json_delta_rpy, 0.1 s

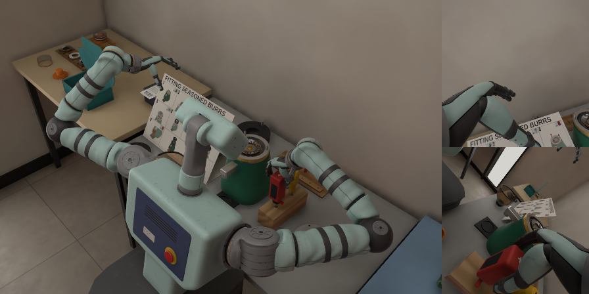R 421 -38 209, 5 -2 -100, 4 100 -2, 67, tips 12 -1 105, 18 79 106, 4 79 105. L 331 398 442, 42 -45 -79, -91 -21 -36, 81, tips 13 10 103, 18 -89 104, 3 -89 105. Base. Camera -394 -603 1193, 53 54 -66, 72 -69 1

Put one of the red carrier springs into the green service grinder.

{"right": {"position": {"x": -0.4, "y": -0.2, "z": 15.2}, "rotation": {"roll": 0.4, "pitch": 0.0, "yaw": -0.5}}}
